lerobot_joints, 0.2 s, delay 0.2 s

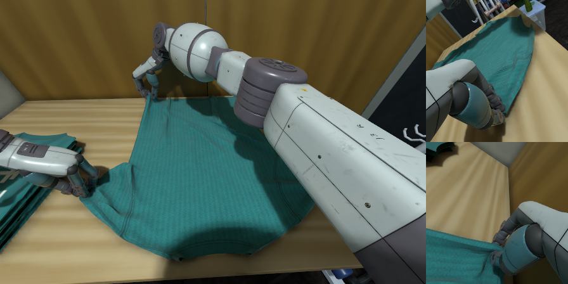R joints 122 -6 -80 32 103 -63 -44, 956 230 49, 3 0 -100, 24 97 0, 0, tips 23 51 151, 30 70 154, 6 67 153. L joints 80 90 -49 126 118 -58 -52, 513 324 30, 0 -6 -100, -19 98 -5, 0, tips 21 -47 154, 30 -64 156, 6 -66 155. Torso joints 278. Base. Head -3 44. Camera 261 -4 430, 72 -4 -70, -5 -100 0
{"right_j1.pos": 122.5, "right_j2.pos": -5.8, "right_j3.pos": -80.0, "right_j4.pos": 32.5, "right_j5.pos": 102.9, "right_j6.pos": -62.9, "right_j7.pos": -44.2, "right_grip.pos": 0, "right_thumb_x.pos": 22.6, "right_thumb_y.pos": 51.1, "right_thumb_z.pos": 151.2, "right_index_x.pos": 30.3, "right_index_y.pos": 70.3, "right_index_z.pos": 153.9, "right_middle_x.pos": 5.6, "right_middle_y.pos": 67.4, "right_middle_z.pos": 153.2, "left_j1.pos": 80.1, "left_j2.pos": 89.6, "left_j3.pos": -49.1, "left_j4.pos": 126.5, "left_j5.pos": 117.7, "left_j6.pos": -58.4, "left_j7.pos": -52.2, "left_grip.pos": 0, "left_thumb_x.pos": 20.7, "left_thumb_y.pos": -46.6, "left_thumb_z.pos": 154.5, "left_index_x.pos": 30.1, "left_index_y.pos": -64.5, "left_index_z.pos": 155.5, "left_middle_x.pos": 5.7, "left_middle_y.pos": -65.8, "left_middle_z.pos": 154.6, "t1.pos": 277.8, "forward.pos": 0.0, "left.pos": 0.0, "turn_left.pos": 0.0, "pan.pos": -3.0, "tilt.pos": 44.1}

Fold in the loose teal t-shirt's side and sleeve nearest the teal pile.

{"right_j1.pos": 122.5, "right_j2.pos": -5.7, "right_j3.pos": -80.1, "right_j4.pos": 32.5, "right_j5.pos": 102.9, "right_j6.pos": -62.9, "right_j7.pos": -44.1, "right_grip.pos": 0, "right_thumb_x.pos": 22.8, "right_thumb_y.pos": 62.4, "right_thumb_z.pos": 147.2, "right_index_x.pos": 29.5, "right_index_y.pos": 61.5, "right_index_z.pos": 150.8, "right_middle_x.pos": 6.6, "right_middle_y.pos": 65.2, "right_middle_z.pos": 152.1, "left_j1.pos": 79.9, "left_j2.pos": 92.1, "left_j3.pos": -48.9, "left_j4.pos": 125.4, "left_j5.pos": 125.5, "left_j6.pos": -59.1, "left_j7.pos": -60.5, "left_grip.pos": 0, "left_thumb_x.pos": 22.3, "left_thumb_y.pos": -63.5, "left_thumb_z.pos": 149.4, "left_index_x.pos": 29.2, "left_index_y.pos": -51.9, "left_index_z.pos": 150.9, "left_middle_x.pos": 6.1, "left_middle_y.pos": -62.0, "left_middle_z.pos": 153.0, "t1.pos": 277.9, "forward.pos": -0.1, "left.pos": 0.0, "turn_left.pos": 0.0, "pan.pos": -3.0, "tilt.pos": 44.1}
